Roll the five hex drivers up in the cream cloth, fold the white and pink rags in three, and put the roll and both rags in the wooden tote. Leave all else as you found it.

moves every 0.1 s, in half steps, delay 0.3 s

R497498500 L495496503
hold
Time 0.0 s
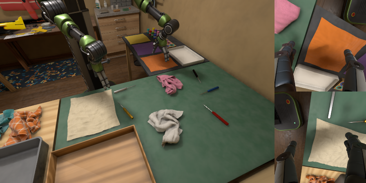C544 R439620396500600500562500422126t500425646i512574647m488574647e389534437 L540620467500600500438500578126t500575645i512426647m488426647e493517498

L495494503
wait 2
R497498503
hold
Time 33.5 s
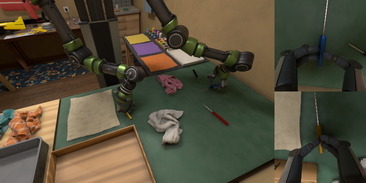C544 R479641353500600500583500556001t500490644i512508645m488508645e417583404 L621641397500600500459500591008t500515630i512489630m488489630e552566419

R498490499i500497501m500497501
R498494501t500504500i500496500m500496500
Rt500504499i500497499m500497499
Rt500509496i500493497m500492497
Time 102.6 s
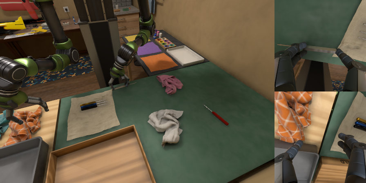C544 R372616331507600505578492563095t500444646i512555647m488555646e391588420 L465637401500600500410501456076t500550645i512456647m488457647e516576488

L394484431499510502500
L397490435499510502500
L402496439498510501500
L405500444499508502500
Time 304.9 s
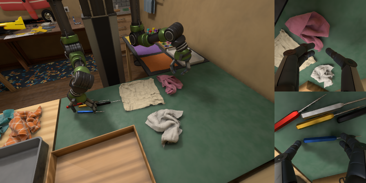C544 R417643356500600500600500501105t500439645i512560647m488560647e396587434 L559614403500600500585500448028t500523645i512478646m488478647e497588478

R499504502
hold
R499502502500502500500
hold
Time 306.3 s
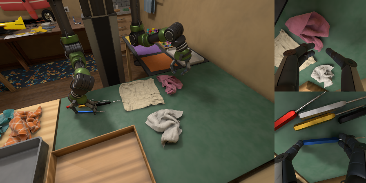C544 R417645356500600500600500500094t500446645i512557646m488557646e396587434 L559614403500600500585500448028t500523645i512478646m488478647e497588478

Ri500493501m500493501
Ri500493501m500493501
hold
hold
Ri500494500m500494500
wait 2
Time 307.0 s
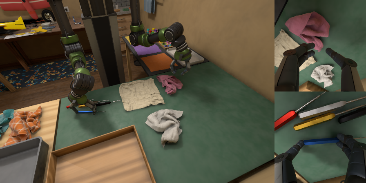C544 R417645356501600500600499500087t500447645i512552646m488551646e396587433 L559614403500600500585500448028t500523645i512478646m488478647e497588478

Ri500494500m500494500
hold
hold
Ri500494501m500494501
hold
hold
Rt500504500i500497500m500497500
Rt500508501i500494500m500494500
Rt500512500i500491500m500491500
Rt500513500i500490500
Rm500490500
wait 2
R499500502
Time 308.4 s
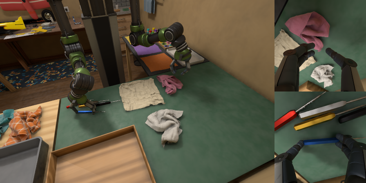C544 R417645356500600500600500500083t500449645i512549646m488549646e396587434 L559614403500600500585500448028t500523645i512478646m488478647e497588478

R499496502
R499492502
R499488502500498500500
R499486502500496500500
R499484502500490500500t500512500i500490500m500490500
R499480502500484500500
R499476502500480500500
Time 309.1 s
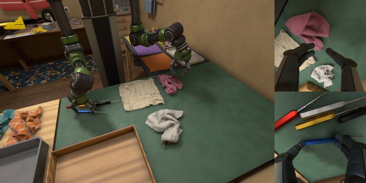C544 R417644356500600500600500500078t500451645i512546646m488546646e396587434 L559614403500600500585500448028t500523645i512478646m488478647e497588478

R499476502500476500500
R499476502499476502500
R499480502500478500500
R499484502500482500500
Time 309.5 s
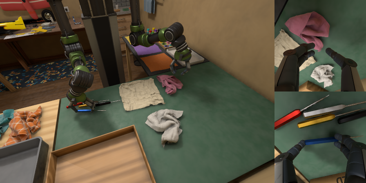C544 R417641356500600500600500507076t500452645i512546646m488545647e396587435 L559614403500600500585500448028t500523645i512478646m488478647e497588478

hold
hold
hold
hold
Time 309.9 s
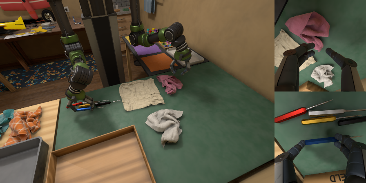C544 R417638356500600500598500520076t500452645i512546646m488545647e395587436 L559614403500600500585500448028t500523645i512478646m488478647e497588478

R497494501 L499494502
R497482501e501484498 L499482502e500484500
R497464501e501466498 L499464502e500466500
R499446502e501450498 L499446502e501450498
R499434502e501444498 L499434502e503444497
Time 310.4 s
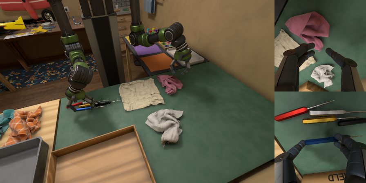C544 R417637356500600500598500522076t500452645i512546646m488545647e395588437 L559613403500600500585500448028t500523645i512478646m488478647e497588478

R499434502e501444498 L497434501e503444497
R499438502e501444498 L497438501e501444496
R500442500e501444498 L497442501e501444498
R500448500e501444498 L499448502e499444502
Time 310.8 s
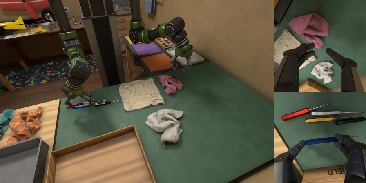C544 R417630356500600500598500522076t500452645i512546646m488545647e395581437 L559606403500600500585500448028t500523645i512478646m488478647e498582478

R499460502e500446500 L499460502e497448503
hold
hold
hold
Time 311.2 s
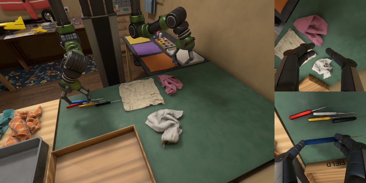C544 R417620356500600500598500522076t500452645i512546646m488545647e395572437 L559596403500600500585500448028t500523645i512478646m488478647e498572477

hold
R517502506
R538508511500498500500
R567516519500496500500
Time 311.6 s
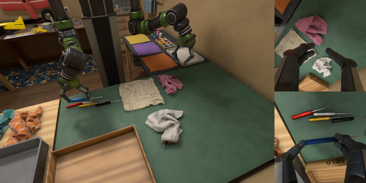C544 R417618356500600500598500522076t500452645i512546646m488545647e395568437 L559594403500600500585500448028t500523645i512478646m488478647e497568478

R588522527
R604526530498496499500
R610528532498494499500
R610530532
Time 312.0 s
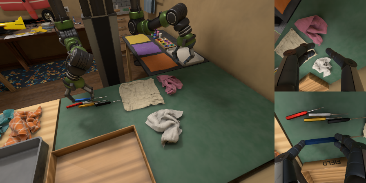C544 R424619358500600500597500523076t500452645i512546646m488545647e396567436 L559594403500600500585500448028t500523645i512478646m488478647e497568478

R609530534501494498500
R610530532501494498500
R611528534
R609528534501494498500
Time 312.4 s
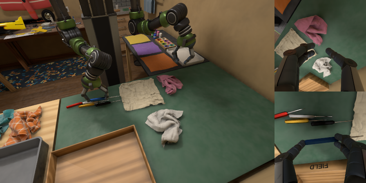C544 R442624363500600499597501526076t500452645i512546646m488545647e401567433 L559594403500600500585500448028t500523645i512478646m488478647e497568478

R610528532
R610528532501494498500
R608528531
R600528531500496500500
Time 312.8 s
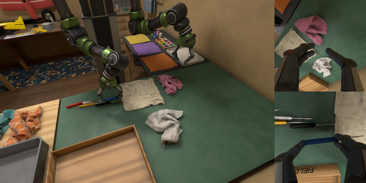C544 R460629368500600500596500529076t500452645i512546646m488545647e410564429 L559594403500600500585500448028t500523645i512478646m488478647e497568478

R586528526500496500500
R569528520
R552528514
R537526511
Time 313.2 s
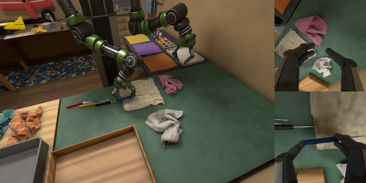C544 R478635373499600500595501531076t500452645i512546646m488545647e423560425 L559594403500600500585500448028t500523645i512478646m488478647e497568478

R525524507
R515520505
R507516505
R501512503
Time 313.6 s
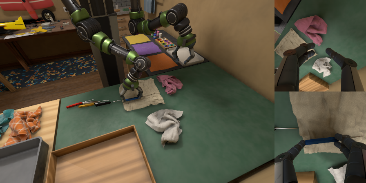C544 R487639375499600500595501532076t500452645i512546646m488545647e433554422 L559594403500600500585500448028t500523645i512478646m488478647e497568478

R497510501
hold
hold
hold
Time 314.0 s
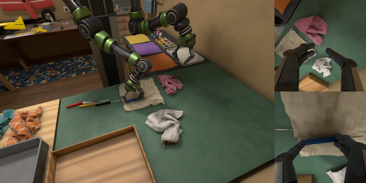C544 R489642376500600500595500532076t500452645i512546646m488545647e437551420 L559594403500600500585500448028t500523645i512478646m488478647e497568478

hold
hold
hold
hold
R496498501
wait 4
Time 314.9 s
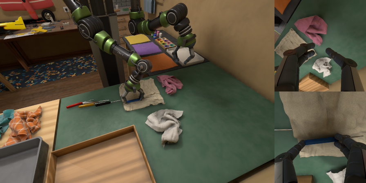C544 R489643375500600500595500532076t500452645i512546646m488545647e437551420 L559594403500600500585500448028t500523645i512478646m488478647e497568478

Rt500507500i500495500m500495500
Rt500498501i500503501m500504501
Rt500492500i500508500m500509500
Rt500491500i500509500m500510500
Ri500508499m500509499
Rt500498500i500506499m500507499
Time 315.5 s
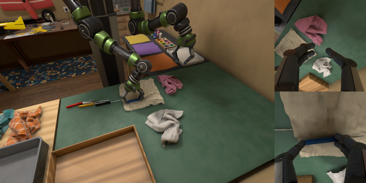C544 R488643375500600500595500532077t500452645i512547647m488546647e437551420 L559594403500600500585500448028t500523645i512478646m488478647e497568478

hold
Ri500502500
Rm500501500
Ri500499500
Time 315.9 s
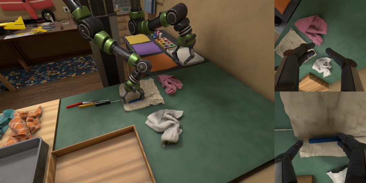C544 R488643375500600500595500532095t500444645i512556646m488556647e437551420 L559594403500600500585500448028t500523645i512478646m488478647e497568478

Rm500499500
Ri500498500
Ri500498501m500498500
Ri500498501m500498500
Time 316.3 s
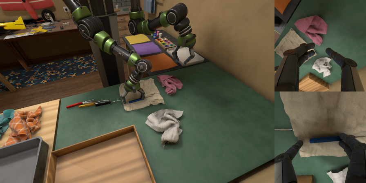C544 R488643375500600500595500532097t500444645i512558646m488558646e437551420 L559594403500600500585500448028t500523645i512478646m488478647e497568478

R497496501t500497500i500501501m500501500
R497490501i500502500
R497482501m500502501
R497472501
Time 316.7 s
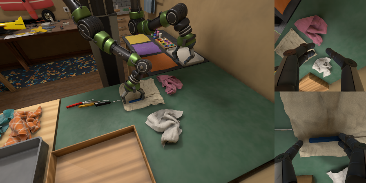C544 R488643375500600500595500532095t500444645i512556647m488557646e437551420 L559594403500600500585500448028t500523645i512478646m488478647e497568478

R487468502
R468470500500502500500m500499500
R440478496500504500500
R412486492500506500500
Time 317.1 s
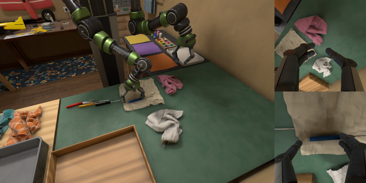C544 R488640375500600500595500532100t500441645i512558647m488559647e435552421 L559594403500600500585500448028t500523645i512478646m488478647e497568478

R389492491500506500500
R379496489500508500500
R375496488500508500500
R375496488500508500500
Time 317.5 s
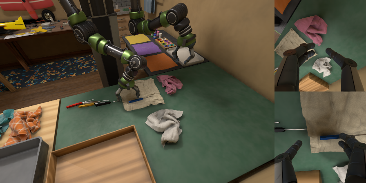C544 R479637374500600500595500530100t500441645i512558647m488558647e427558424 L559594403500600500585500448028t500523645i512478646m488478647e497568478

R383498489500506500500
R393502490499506502500
R412508492
R428512494
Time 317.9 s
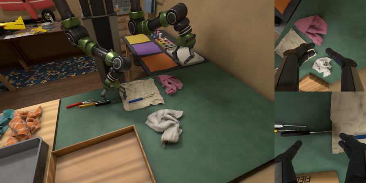C544 R459636372500600500597500526100t500441645i512558647m488558647e411564430 L559594403500600500585500448028t500523645i512478646m488478647e497568478

R446514496
R459512496
R473508499498500499500
hold
